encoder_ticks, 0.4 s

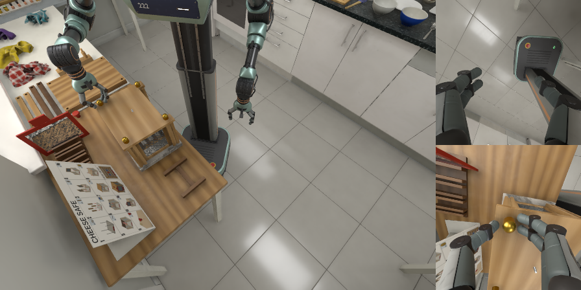R joints -22 41 130 39 -99 -128, 299 -327 1041, 0 1 -100, -89 45 0, 30, tips 0 -24 146, 12 23 146, -12 23 147. L joints -48 12 108 9 -60 94, 114 289 829, 0 0 -100, 1 -100 0, 90, tips 0 54 145, 12 -53 147, -12 -53 147. Torso joints 932. Base. Camera 816 324 1734, -50 -12 -86, -20 98 -2
1798,2516,3531,2488,917,596,30,0,-24,146,12,23,146,-12,23,147,1504,2184,3273,2155,1370,3122,90,0,54,145,12,-53,147,-12,-53,147,932,0,0,2048

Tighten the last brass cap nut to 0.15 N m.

1806,2502,3528,2481,903,136,30,0,-24,146,12,23,146,-12,23,147,1504,2184,3273,2156,1370,3122,90,0,54,146,12,-52,147,-12,-53,147,932,0,0,2048
